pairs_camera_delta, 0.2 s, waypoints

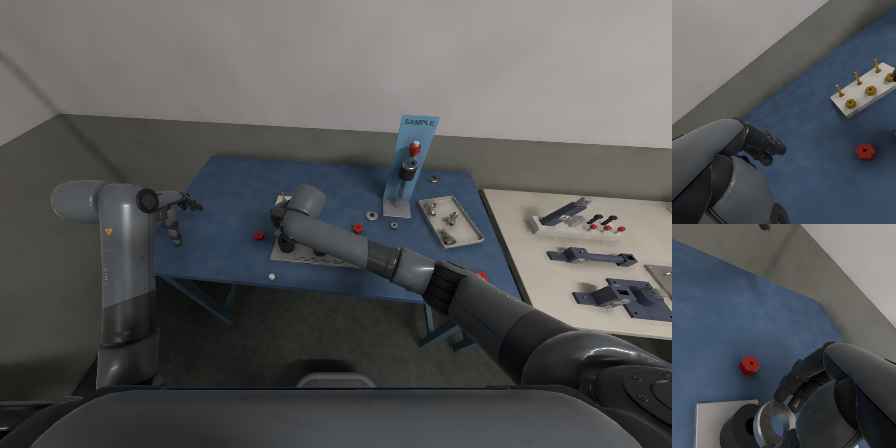R -160 18 714, -3 61 79, -70 -57 42, 40, tips 17 16 124, 26 72 125, 6 73 125, -14 43 56. L -401 -2 603, 1 61 79, 0 79 -61, 96, tips 17 13 122, 29 -106 123, 6 -107 125, -18 -107 121. Base. Head 0 52. Camera 696, 0 -62 -79

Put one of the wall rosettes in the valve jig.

R: position x=-18 y=+14 z=+15 rotation rx=+0.1 ry=+0.0 rz=+0.8 grip=-15 thumb thumb_x=+1 thumb_y=+14 thumb_z=-2 index index_x=+0 index_y=-5 index_z=-1 middle middle_x=+0 middle_y=-7 middle_z=-2 ring ring_x=+0 ring_y=+0 ring_z=+0 | L: position x=+0 y=+0 z=-1 rotation rx=+0.0 ry=+0.0 rz=+0.0
